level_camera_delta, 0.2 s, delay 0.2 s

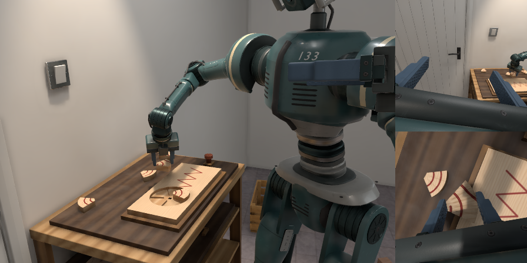R -143 484 1163, -7 90 43, 99 -1 17, 52. L 139 71 438, -89 7 45, 45 21 87, 110. Base. Camera 591, -1 31 95, 100 3 0

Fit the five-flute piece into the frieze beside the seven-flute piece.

R525500436499439500485 L500500500
